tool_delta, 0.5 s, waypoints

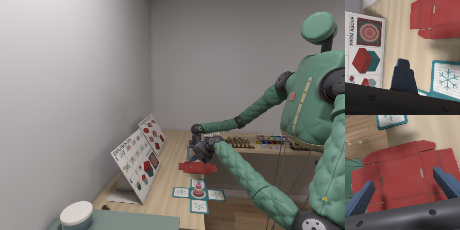R 171 540 1112, -6 82 -57, -99 1 12, 106. L 117 474 947, -58 68 46, 66 72 -24, 0. Base. Camera 1457, 0 20 98, 100 0 0

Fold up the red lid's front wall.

R500500500 L541592509437525449500 B500500500
